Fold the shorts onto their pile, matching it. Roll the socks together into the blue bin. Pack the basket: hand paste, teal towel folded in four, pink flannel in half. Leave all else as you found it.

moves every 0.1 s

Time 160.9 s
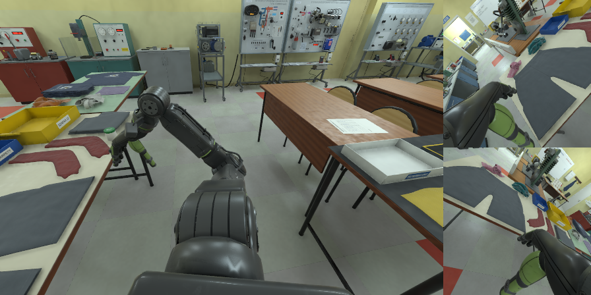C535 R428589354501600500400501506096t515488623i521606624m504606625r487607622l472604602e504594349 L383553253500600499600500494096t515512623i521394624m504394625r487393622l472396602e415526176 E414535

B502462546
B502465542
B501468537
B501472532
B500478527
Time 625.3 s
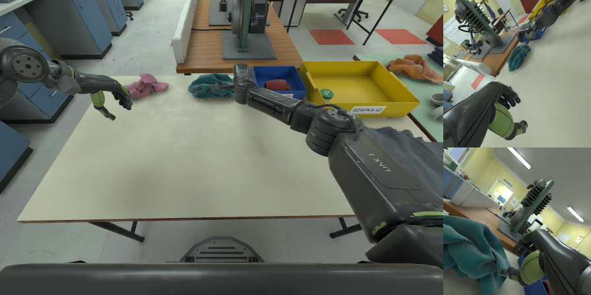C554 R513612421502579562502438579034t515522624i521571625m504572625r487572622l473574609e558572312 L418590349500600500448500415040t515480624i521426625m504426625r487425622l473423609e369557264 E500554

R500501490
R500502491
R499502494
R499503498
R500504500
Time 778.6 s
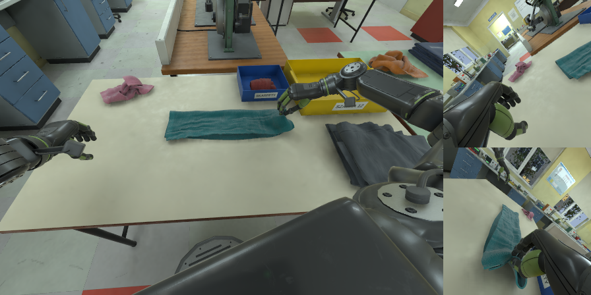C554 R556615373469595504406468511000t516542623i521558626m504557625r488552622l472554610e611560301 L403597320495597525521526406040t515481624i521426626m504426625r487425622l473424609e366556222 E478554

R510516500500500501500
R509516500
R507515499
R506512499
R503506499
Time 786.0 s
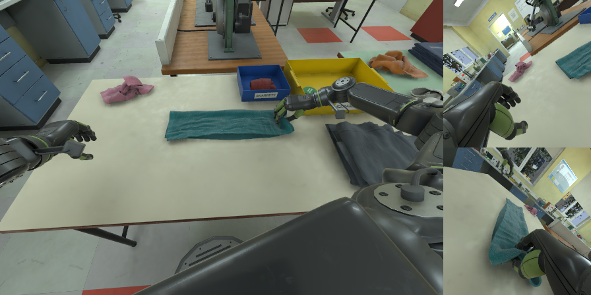C554 R556626373470595504405470512003t516543621i521561625m504561625r487557622l472559609e609564303 L403597320495597525521526406040t515481624i521426626m504426625r487425622l473424609e366556222 E478554

R500500499500500501500r500499500
hold
Rl501499500
Ri499490497
Rt500509497
Rr500499500
Rm500496499
hold
Ri499489496m500495498r500499500l500499500
R499495499t501510496
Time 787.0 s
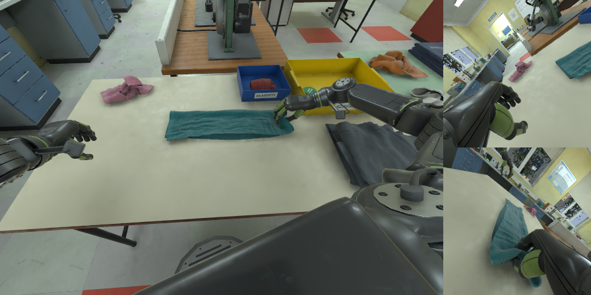C554 R556626373469595504406469512002t516543622i521561626m504560625r487556622l473558609e609564303 L403597320495597525521526406040t515481624i521426626m504426625r487425622l473424609e366556222 E478554

R498490499
R496486499
R495484499500500499500
R495483499
R495483498
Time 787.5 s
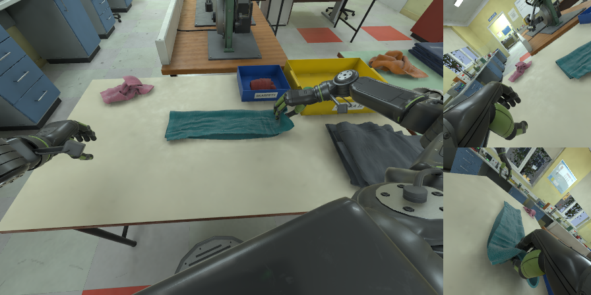C554 R554620373470595504405470512002t516543622i520561625m504560625r487555622l473557609e610562302 L403597320495597525521526406040t515481624i521426626m504426625r487425622l473424609e366556222 E478554

R494483498500500499500
R493482499
R493482499500500499500
R493483498500500499500
R492484498
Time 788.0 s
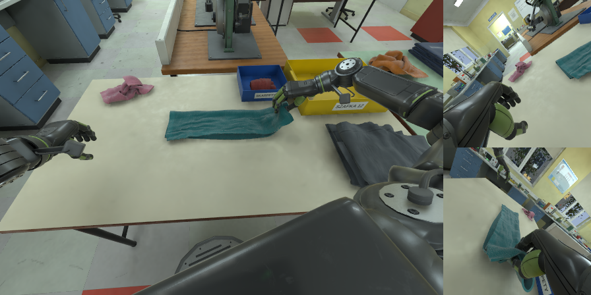C554 R551611372472596504405471512002t516543622i520561625m504560625r487555622l473557609e611559302 L403597320495597525521526406040t515481624i521426626m504426625r487425622l473424609e366556222 E478554

R492485498500499499500
R492486499
R493488499500500499500
R496492499
hold
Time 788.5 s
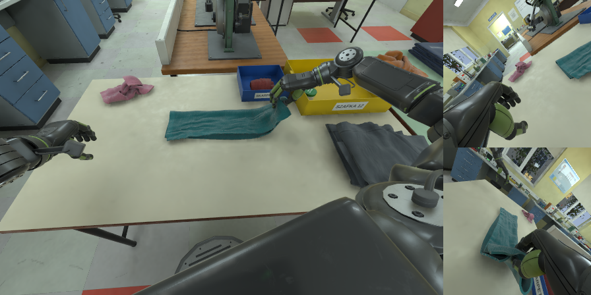C554 R548605372473596503404473511002t516543622i520561625m504560625r487555622l473557609e610558302 L403597320495597525521526406040t515481624i521426626m504426625r487425622l473424609e366556222 E478554

hold
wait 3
R499498498
R493492498500500499500
R488485499500500498500
R484481499500500497500
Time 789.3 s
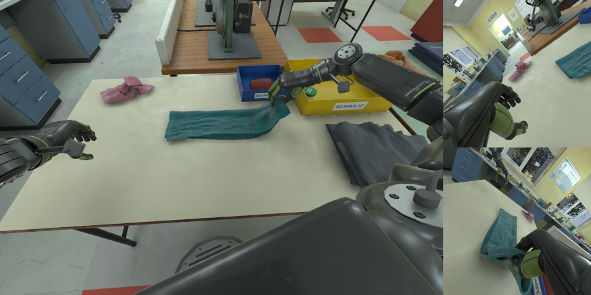C554 R545602372474597503404474512002t516543622i520561625m504560625r487555622l473557609e610558303 L403597320495597525521526406040t515481624i521426626m504426625r487425622l473424609e366556222 E478554

R483482498500500496500
R482482498500500496500
R481482498499500497500
R480482498499500497500r500499500e492496511
R480483498500500497500
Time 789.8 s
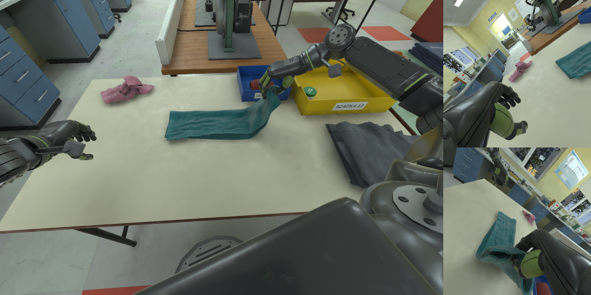C554 R536593372481598502403481512002t516543622i520561625m504559625r487555622l473557609e607557308 L403597320495597525521526406040t515481624i521426626m504426625r487425622l473424609e366556222 E478554

R479485498500501496500
R477487497500501496500
R475488498500500496500t501510496
R474488498499500495500
R474489498499500494500
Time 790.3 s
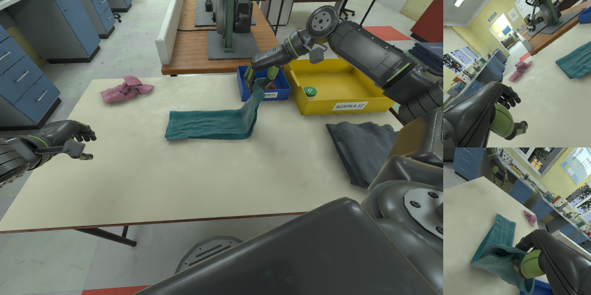C554 R523587371489599501401489513002t516543622i520561625m504559625r487554622l473557609e600556315 L403597320495597525521526406040t515481624i521426626m504426625r487425622l473424609e366556222 E478554

R472489498499500494500
R471490498499500494500
R470492498500500494500
R470493498500500494500e476491517
R470495498499500494500
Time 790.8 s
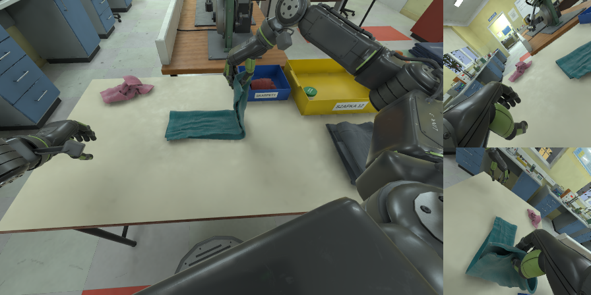C554 R508582371501600500401501513002t516543622i520561625m504559625r487554622l473557609e587553324 L403597320495597525521526406040t515481624i521426626m504426625r487425622l473424609e366556222 E478554

R470497498499500494500
R469499498500500494500
R470502498500500494500
R470504498499500494500
R470506498499500494500
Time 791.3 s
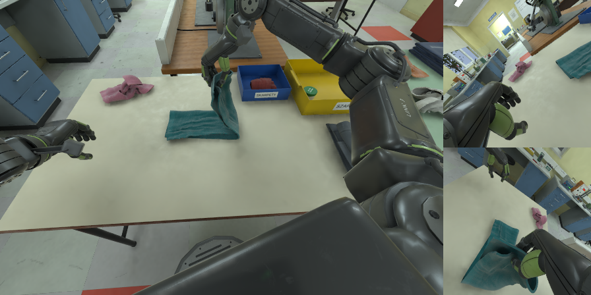C554 R492583370512599498402513513002t516542622i520560625m504559624r487554622l473557609e571550332 L403597320495597525521526406040t515481624i521426626m504426625r487425622l473424609e366555222 E478554

R470508498499500494500
R471508498499500494500
R472509498500500494500
R474510498500500494500
R476511498500500494500
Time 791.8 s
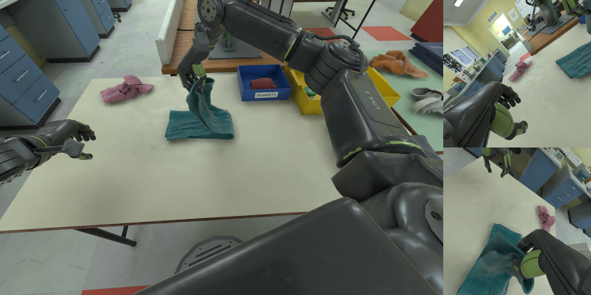C554 R476588369524597497404525512002t516542622i520560625m504559624r487554622l473557609e553549336 L404597320495597525521526406040t515481624i521426626m504426625r487425622l473424609e366555222 E478554

R477513498499500494500
R478515498499500494500e468499500
R479518498500500494500e467500500
R480518499500500495500e469503498
R481519499499500495500
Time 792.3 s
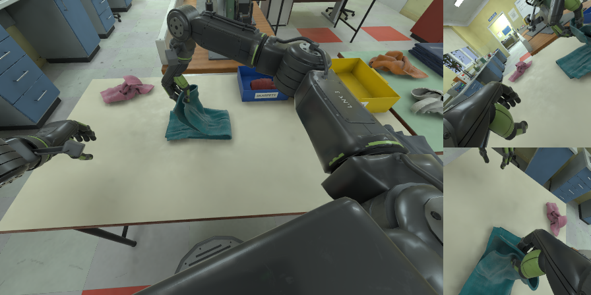C554 R465598368535593496407536512002t516542622i520560625m504559624r487554622l473557609e536550335 L404597320495597525521526406040t515481624i521426626m504426625r487425622l473424609e366556222 E478554

R483518499500500495500
R485518499500500495500
R486518499500500496500
R487518499500500496500i500490497
R489517499500500496500
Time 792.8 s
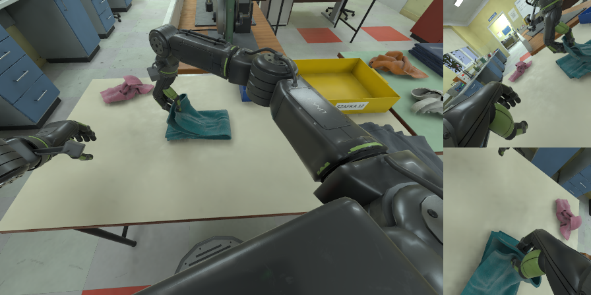C554 R456608368544590495411544512002t516542622i520560625m504559624r487554622l473557609e521554332 L404597320495597525521526406040t515481624i521426626m504426625r487425622l473424609e366556222 E478554

R490517498499500497500
R492516499499500497500
R496509499
R499502499
hold
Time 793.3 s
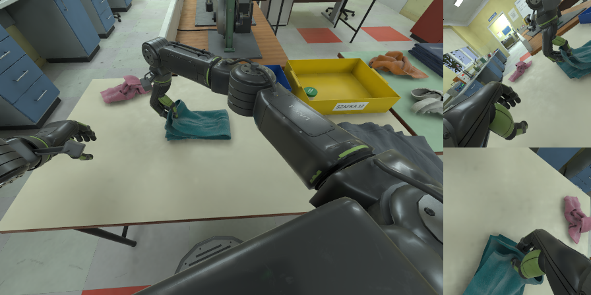C554 R453614368548587494413549511002t516542622i521559625m504558624r487554622l473557609e512556328 L404597320495597525521526406040t515481624i521426626m504426625r487425622l473424609e367556222 E478554

hold
hold
hold
R502499500
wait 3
R500501499
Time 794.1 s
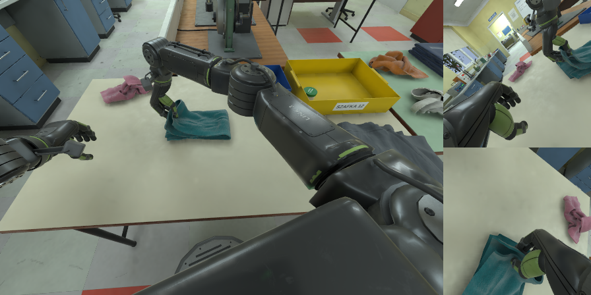C554 R453615368548588494413548511002t516542622i521559625m504558624r487554622l473557609e512556328 L404597320495597525521526406040t515481624i521426626m504426625r487425622l473424609e367556222 E478554

R499504499
R497506498
R497506498
R497506499
R497507499
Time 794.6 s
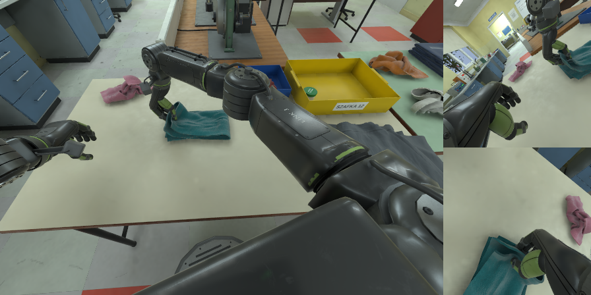C554 R451618368548588494413548511002t516542622i521559625m504558624r487554622l473557609e509558326 L404597320495597525521526406040t515481624i521426626m504426625r487425622l473424609e367556222 E478554

R497507498
R497506498
R497505499
R498505499
hold
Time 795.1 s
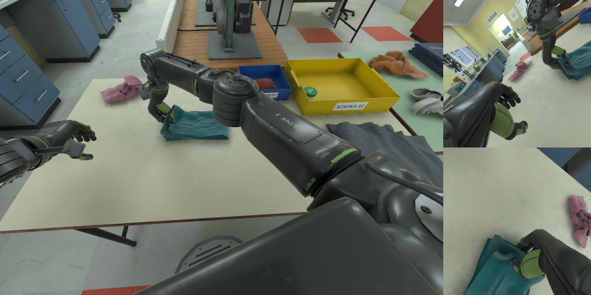C554 R449622368548588494413548511002t516542622i521559625m504558624r487554622l473557609e504560323 L404597320495597525521526406040t515481624i521426626m504426625r487425622l473424609e367556222 E478554

hold
hold
hold
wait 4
R501499499501499506500t501510496i500491497r500501500
R500499499502499512500t500501499i500497499m500501500r500505500l499504501
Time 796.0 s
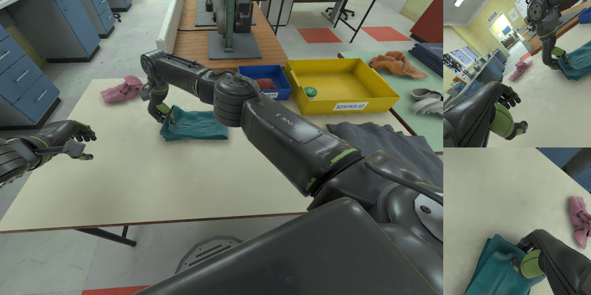C554 R448622368545589495412546511002t516542622i521559625m504558624r487555622l473557609e507560325 L404597320495597525521526406040t515481624i521426626m504426625r487425622l473424609e367556222 E478554

R502498499502500513500t499491502i500503500m500505501r500509500l500508501
R501498499501500511500t499487502i500506500m500507501r500509499l499510500e525503511
R499499499501500509500t499484502i500508500m500508501r500509500l500508500
R498499499501500507500t499489501m500505500l500506500
R498499499500500506500t500493500i500505500m500505500r500506500l500506500
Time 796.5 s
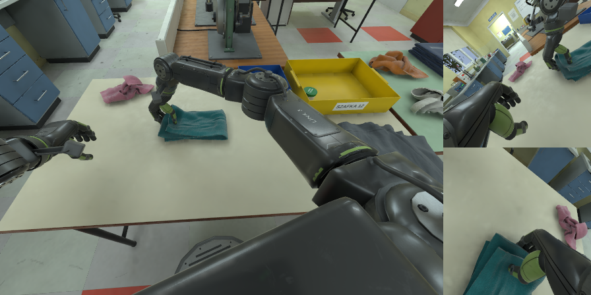C554 R447622368528596497405528511025t515526624i521567625m504567625r487567622l472568609e521563331 L404597320495597525521526406040t515481624i521426626m504426625r487425622l473424609e366556222 E478554

R499499500500500506500t500496500i500505500m500504500r500505500l500506500
R499499500501500506500t500497500m500504500r500505500l500505500
R499499500501500505500t500495500i500505500m500505500r500505500l500505500
R498499499500500504500r500504500l500504500
R499499499500500504500t500495500i500505500m500505500r500505500l500505500
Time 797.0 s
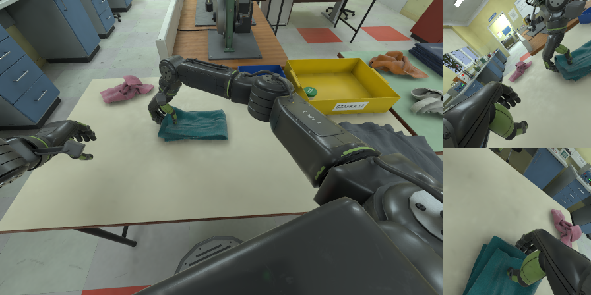C554 R445623368519598498402519511038t515520624i521573625m504573625r487574622l472576609e525565332 L404597320495597525521526406040t515481624i521426626m504426625r487425622l473424609e366556222 E478554

R499498500501500503500t500496500r500504500
R499498500501500503500t500495500i500505500m500505500r500505500l500505500
R498498499500500503500
R498499500500500502500t500495500i500505500m500505500r500505500l500505500
R498499500500500502500
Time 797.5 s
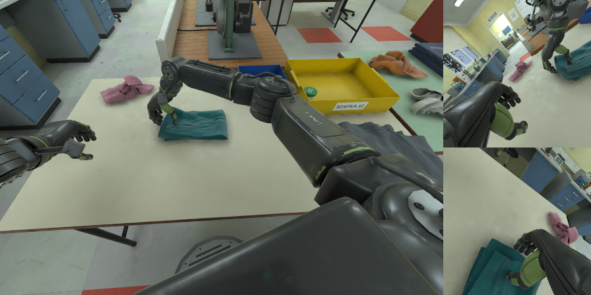C554 R443622368514599498402514512050t515514624i521580625m504580625r487580622l472583610e526566332 L404597320495597525521526406040t515481624i521426626m504426625r487425622l473424609e366556222 E478554

R498499499500500502500
hold
R501498499501500501500
hold
hold
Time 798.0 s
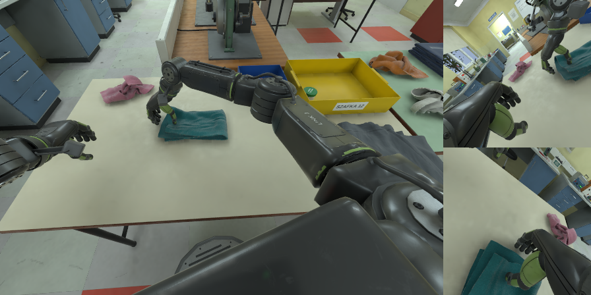C554 R442622368511599499401511512055t515512624i521582625m503582625r487583622l472585610e527566332 L404597320495597525521526406040t515481624i521426626m504426625r487425622l473424609e366556222 E478554

R502486500500501501500t500501500i500499500r500499500l500499500
R502474499500501503500t500502500r500496500l500496500
R503472499500500504500m500499500r500498500l500498500
R506478499500500504500i500499500
R511484499500500505500r500501500
